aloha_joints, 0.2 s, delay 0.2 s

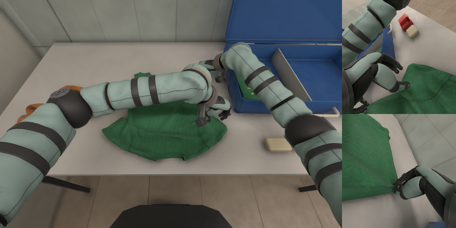R joints 64 33 -31 66 81 -68 -2, 685 -136 24, 10 4 -99, 70 71 10, 0, tips 14 37 103, 18 48 105, 3 43 103. L joints 82 19 -64 93 83 -71 32, 451 -151 66, 0 -2 -100, -26 96 -2, 34, tips 12 -16 104, 18 -62 105, 3 -62 105. Torso joints 173. Base. Head 0 44. Camera 187 -1 495, 55 0 -84, 0 -100 0
[1.425, 0.338, -1.116, 1.621, 1.443, -1.242, 0.555, 0.42, 0.012, -0.016, 0.104, 0.018, -0.062, 0.105, 0.003, -0.062, 0.105, 1.110, 0.581, -0.548, 1.155, 1.407, -1.187, -0.030, 0.00, 0.014, 0.037, 0.103, 0.018, 0.048, 0.105, 0.003, 0.043, 0.103, 0.173, 0.000, 0.000, 0.000, -0.002, 0.769]

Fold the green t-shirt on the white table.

[1.431, 0.241, -1.130, 1.533, 1.442, -1.204, 0.459, 0.42, 0.012, -0.016, 0.104, 0.018, -0.063, 0.105, 0.003, -0.062, 0.105, 1.110, 0.581, -0.548, 1.154, 1.408, -1.187, -0.030, 0.00, 0.015, 0.047, 0.098, 0.017, 0.038, 0.101, 0.003, 0.043, 0.103, 0.173, 0.000, 0.000, 0.000, -0.002, 0.768]
